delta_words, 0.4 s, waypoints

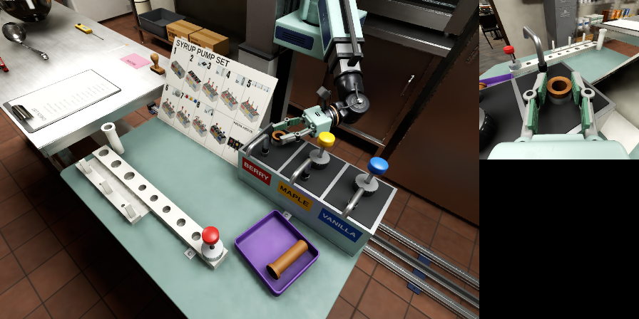R 124 477 524, -93 13 -33, -34 0 94, 37. Base. Camera 634, 1 75 66, 100 -2 0

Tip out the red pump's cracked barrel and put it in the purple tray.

R up 76 tipaway 0 close 11
